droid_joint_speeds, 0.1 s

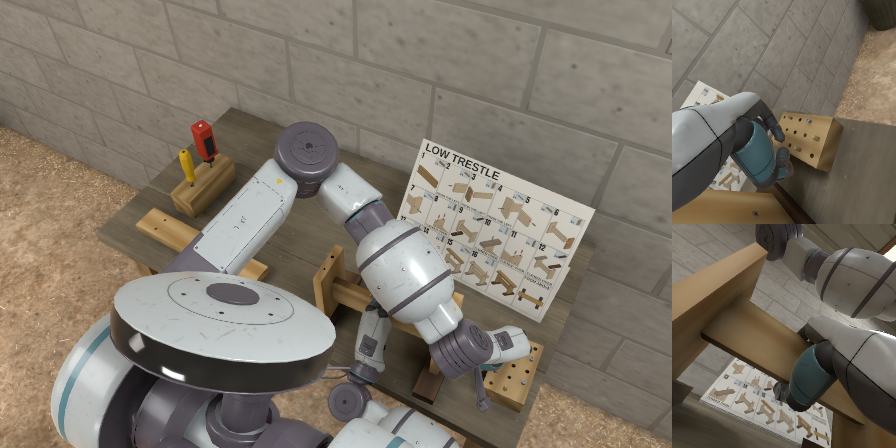R joints 56 35 -80 123 95 82 -88, 584 -1 101, 98 0 -18, 18 0 98, 24, tips 21 29 149, 30 80 151, 6 66 151. L joints 128 1 -112 115 43 -75 87, 562 -253 80, 22 15 -96, -80 60 -9, 3, tips 24 -41 133, 27 -75 135, 8 -54 93. Torso joints 407. Base. Camera -73 -300 1222, 53 36 -77, 51 -86 -4

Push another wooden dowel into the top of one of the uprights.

[0.00, 0.00, 0.00, 0.00, 0.00, 0.00, 0.00, 0.93, 0.000, 0.000, 0.000, 0.000, 0.000, 0.000, 0.000, 0.000, 0.000, -0.06, -0.03, -0.03, -0.03, -0.06, -0.01, 0.02, 0.97, 0.000, 0.000, 0.000, 0.000, 0.000, 0.000, 0.000, 0.000, 0.000, 0.000, 0.000, 0.000, 0.00]
